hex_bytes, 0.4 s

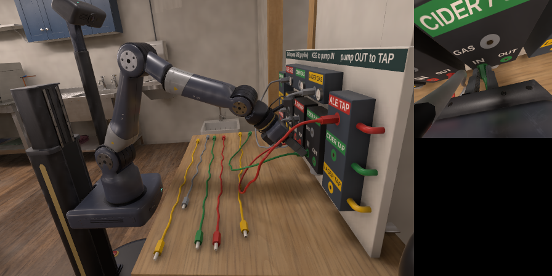R 244 288 621, 71 71 -6, -10 1 -100, 17. Base. Camera 404, -3 34 94, 99 10 0

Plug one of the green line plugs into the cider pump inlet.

7FA8027FF80380F7FDB60800800800
